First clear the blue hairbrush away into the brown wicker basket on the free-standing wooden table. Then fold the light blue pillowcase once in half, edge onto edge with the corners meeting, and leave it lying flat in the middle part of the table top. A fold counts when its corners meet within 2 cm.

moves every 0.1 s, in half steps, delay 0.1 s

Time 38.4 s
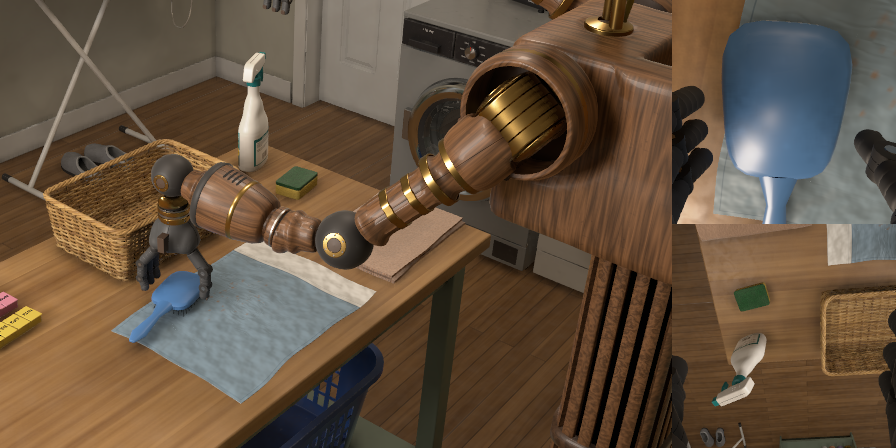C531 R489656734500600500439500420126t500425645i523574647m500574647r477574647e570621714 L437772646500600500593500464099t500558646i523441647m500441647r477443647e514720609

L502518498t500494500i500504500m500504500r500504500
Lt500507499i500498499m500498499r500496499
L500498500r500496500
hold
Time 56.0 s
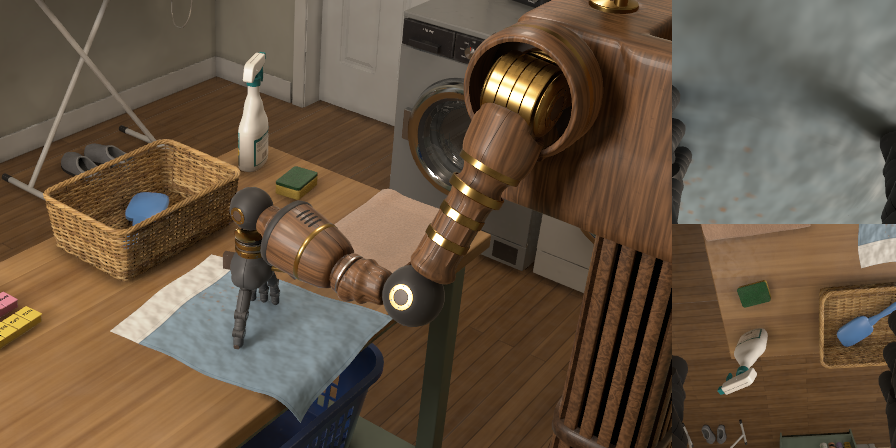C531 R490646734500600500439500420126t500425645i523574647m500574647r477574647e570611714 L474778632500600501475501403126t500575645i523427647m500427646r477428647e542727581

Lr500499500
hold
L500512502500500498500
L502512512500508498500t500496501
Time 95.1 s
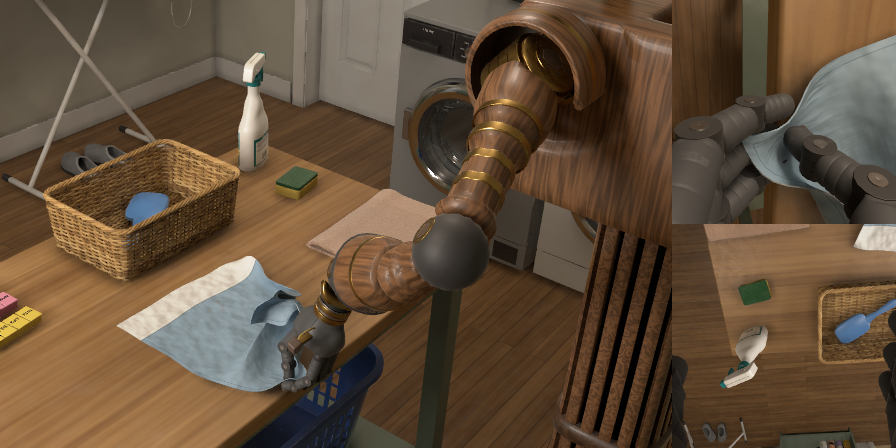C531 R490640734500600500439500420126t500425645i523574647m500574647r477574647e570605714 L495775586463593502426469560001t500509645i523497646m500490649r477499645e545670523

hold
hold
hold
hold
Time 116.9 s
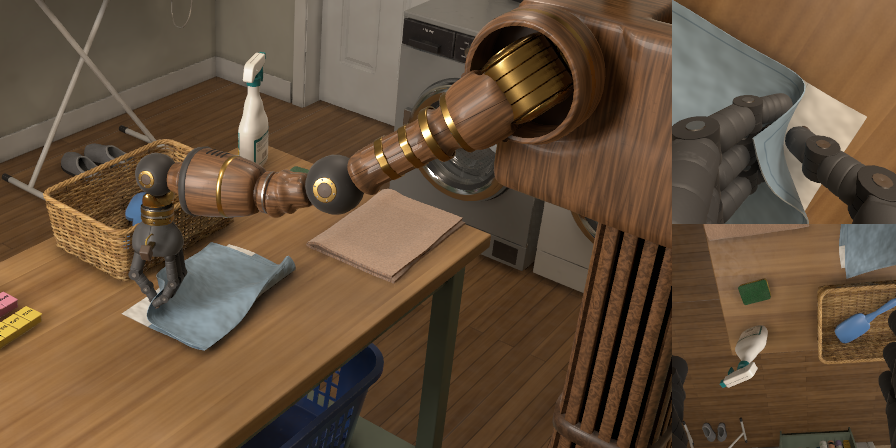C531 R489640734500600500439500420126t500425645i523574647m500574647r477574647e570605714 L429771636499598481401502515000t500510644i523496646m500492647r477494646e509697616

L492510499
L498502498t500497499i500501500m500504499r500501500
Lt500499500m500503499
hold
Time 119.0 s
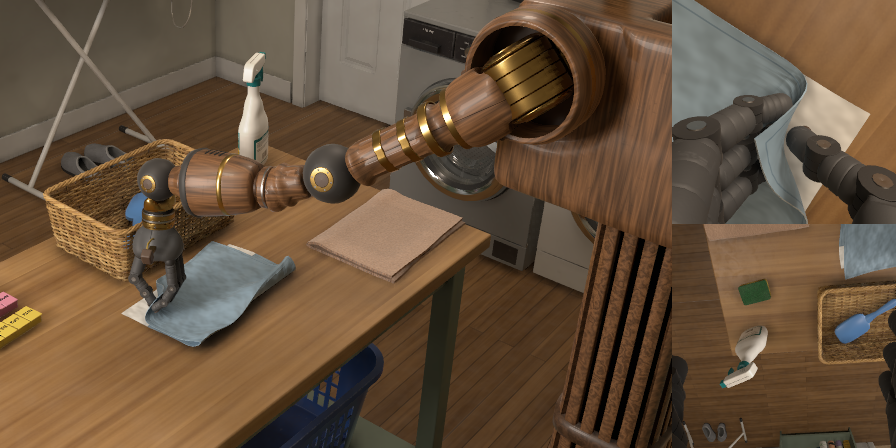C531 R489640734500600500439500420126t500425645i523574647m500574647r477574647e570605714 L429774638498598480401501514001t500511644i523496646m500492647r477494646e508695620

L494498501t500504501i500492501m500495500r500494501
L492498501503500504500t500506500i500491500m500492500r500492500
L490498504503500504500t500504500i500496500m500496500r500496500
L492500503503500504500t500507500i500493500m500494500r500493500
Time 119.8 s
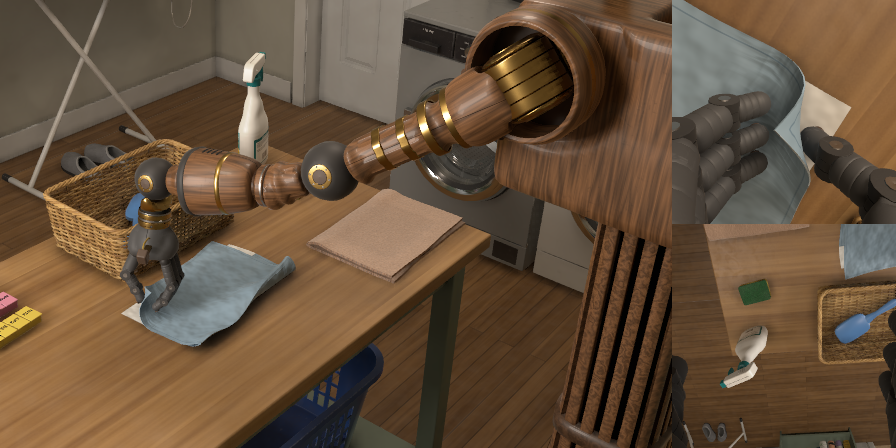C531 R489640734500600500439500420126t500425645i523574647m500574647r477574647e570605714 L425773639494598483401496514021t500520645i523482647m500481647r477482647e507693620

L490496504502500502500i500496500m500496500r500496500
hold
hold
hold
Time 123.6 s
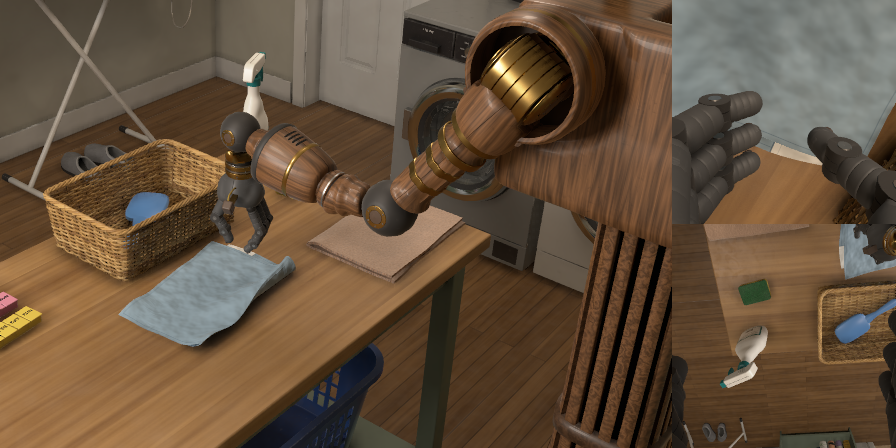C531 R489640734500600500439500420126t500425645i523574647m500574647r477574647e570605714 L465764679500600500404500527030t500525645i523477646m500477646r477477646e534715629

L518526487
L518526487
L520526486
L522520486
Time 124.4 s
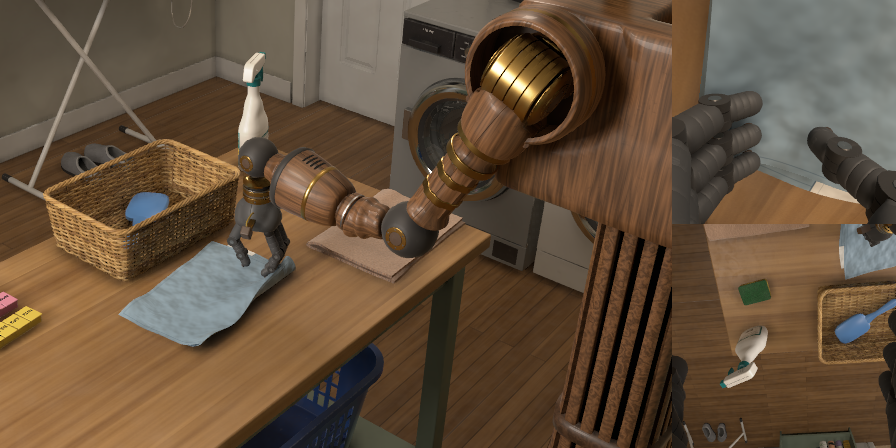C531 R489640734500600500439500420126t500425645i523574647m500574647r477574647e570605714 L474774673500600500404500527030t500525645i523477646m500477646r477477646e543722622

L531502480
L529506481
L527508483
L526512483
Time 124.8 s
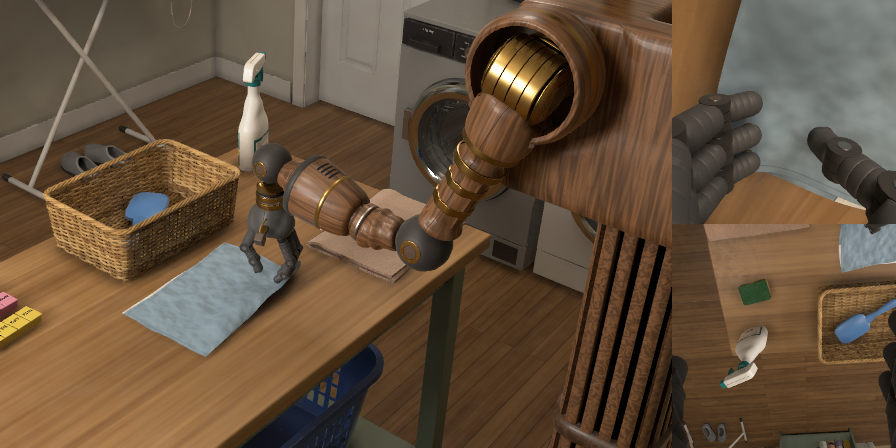C531 R489640734500600500439500420126t500425645i523574647m500574647r477574647e570605714 L481775669500600500404500527030t500525645i523477646m500477646r477477646e549725617

L524512484
L514506489
L506498497
L502476500
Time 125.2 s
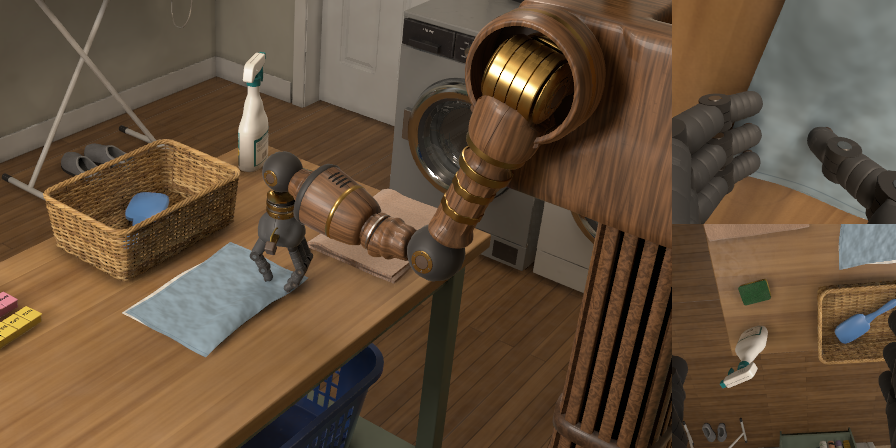C531 R490640734500600500439500420126t500425645i523574647m500574647r477574647e570605714 L485777665500600500404500527030t500525645i523477646m500477646r477477646e554727614

L504452497t500504499i500495500m500495500r500496500
L510434486502498502500t500510499i500490500m500490500r500490500
L522426474503498506500t500509500
L534426460505500507500
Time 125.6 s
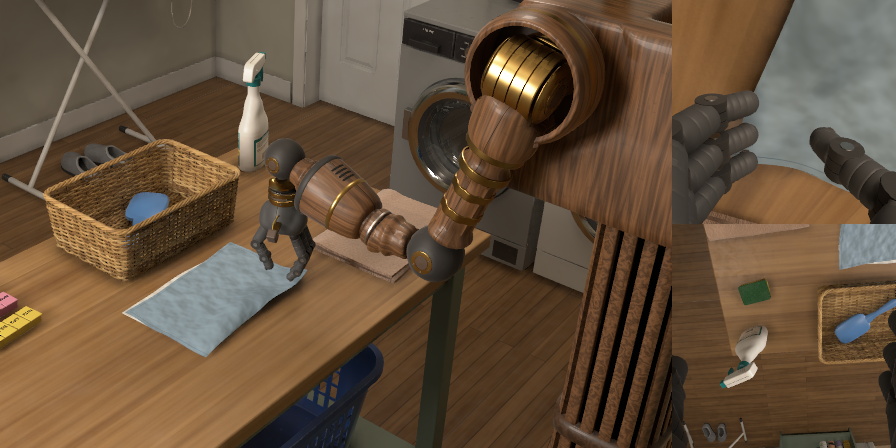C531 R489640734500600500439500420126t500425645i523574647m500574647r477574647e570605714 L486768664499600501403499526037t500528645i523473646m500473646r477473646e554727613

L540430450508500509500
L535446455505500507500
L523464470503500506500
L510482486
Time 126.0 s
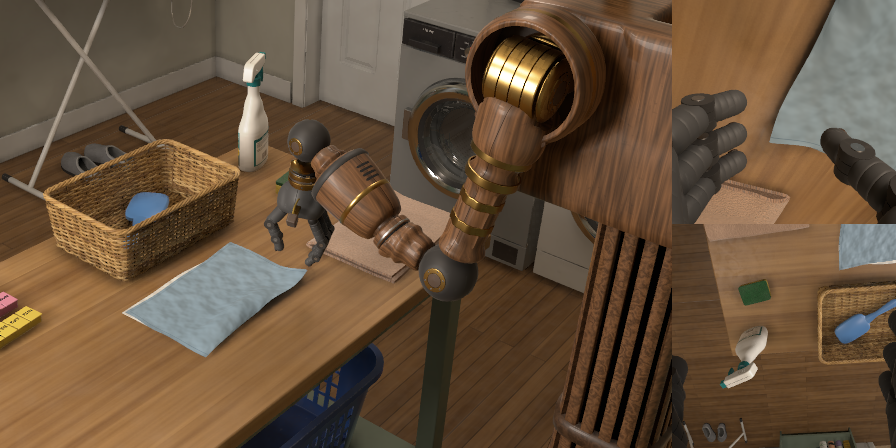C531 R490640733500600500439500420126t500425645i523574647m500574647r477574647e570605714 L494753655492600505404491526049t500534645i523468646m500468646r477467646e558729601

hold
hold
hold
L502500500
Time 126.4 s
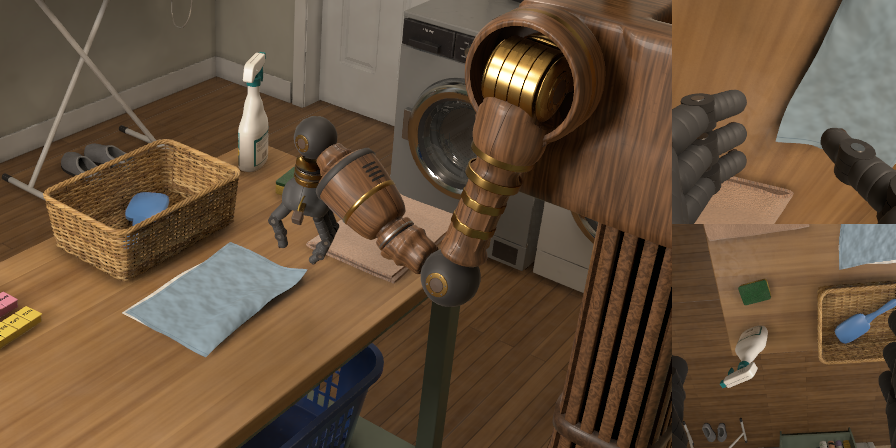C531 R489640734500600500439500420126t500425645i523574647m500574647r477574647e570605714 L495751653491599506404490526049t500534645i523467646m500467646r477467646e559729599

hold
hold
hold
hold
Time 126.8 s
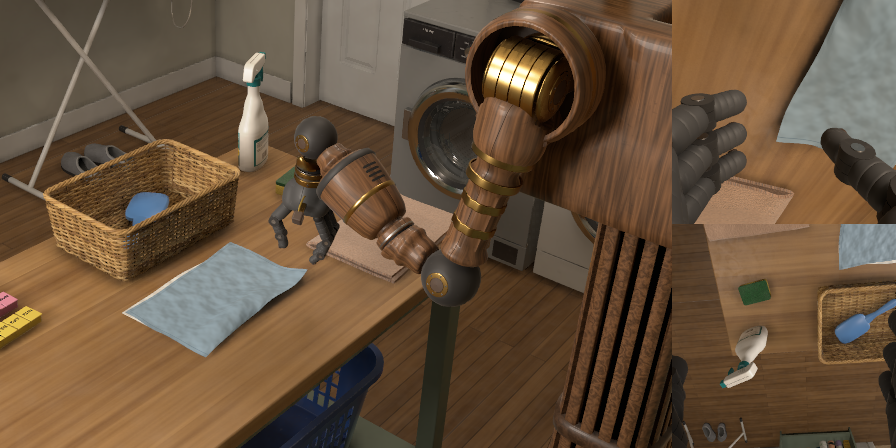C531 R490640734500600500439500420126t500425645i523574647m500574647r477574647e570605714 L495751653491599506404490526049t500534645i523467646m500467646r477467646e559729599

hold
hold
hold
hold
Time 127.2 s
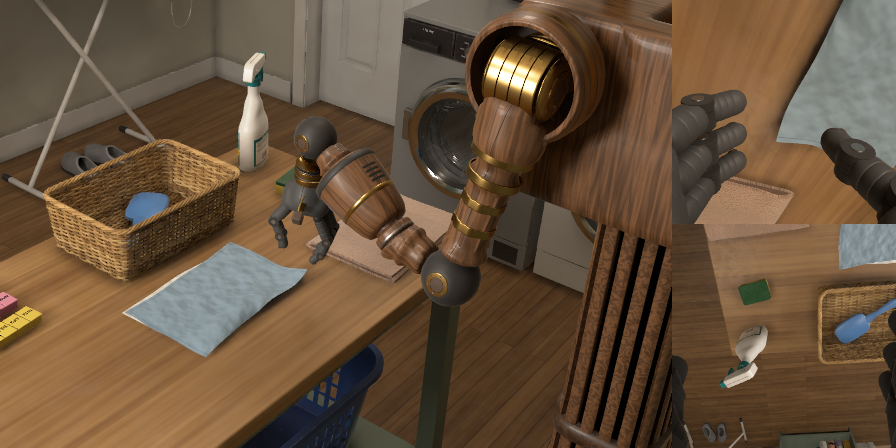C531 R489640734500600500439500420126t500425645i523574647m500574647r477574647e570605714 L495751653491599506404490526049t500534645i523467646m500467646r477467646e559729599

hold
hold
hold
hold
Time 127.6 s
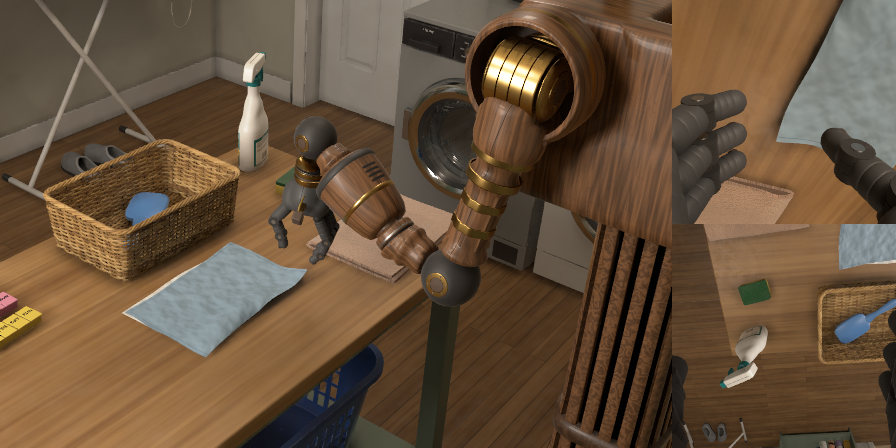C531 R489640734500600500439500420126t500425645i523574647m500574647r477574647e570605714 L495751653491599506404490526049t500534645i523467646m500467646r477467646e559729599

done
